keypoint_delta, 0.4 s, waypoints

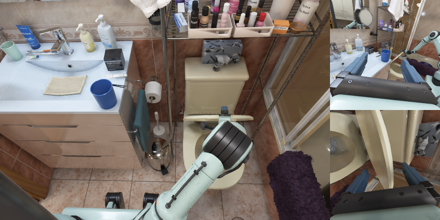R 231 837 528, 22 58 78, -4 -80 60, 94. L -602 486 380, 83 7 55, 54 8 -84, 94. Camera 1583, -5 82 57, 100 6 0

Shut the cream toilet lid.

R495578397491488525499474504 L500500500
